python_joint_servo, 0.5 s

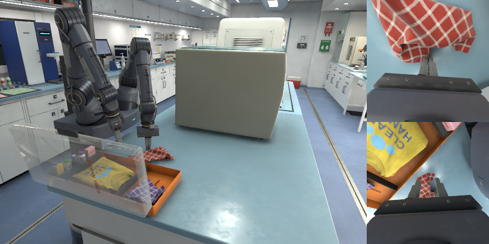R joints -13 17 -31 138 2 25 112, 285 -230 134, 0 21 -98, -77 63 13, 37. L joints -48 66 -13 105 -4 22 -6, 349 -71 23, 0 -4 -100, -79 -62 2, 2. Torso joints 595. Base. Camera 932 -1031 579, -35 87 -34, 93 38 2
right.servo_j([-0.227, 0.291, -0.541, 2.404, 0.032, 0.441, 1.949])
right.gripper.move(0.037)
left.servo_j([-0.846, 1.156, -0.229, 1.829, -0.069, 0.375, -0.107])
left.gripper.move(0.002)
torso.move(0.595)
base.move(0.000, 0.000, 0.000)

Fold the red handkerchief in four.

left.servo_j([-0.772, 1.057, -0.198, 1.956, -0.196, 0.324, -0.293])
left.gripper.move(0.000)
